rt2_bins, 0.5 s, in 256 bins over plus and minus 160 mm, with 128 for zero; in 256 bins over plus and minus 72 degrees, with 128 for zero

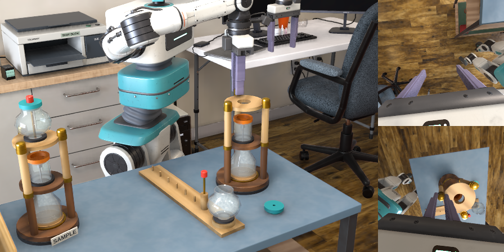R 438 -212 275, 0 0 -100, 62 -78 0, 21. L 400 381 258, 0 1 -100, -54 -84 0, 100. Base. Camera 950 -1609 779, -40 83 -39, 90 43 -2

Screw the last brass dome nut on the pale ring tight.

0 128 128 128 128 128 29 255 128 128 128 128 128 128 57 128 128 128
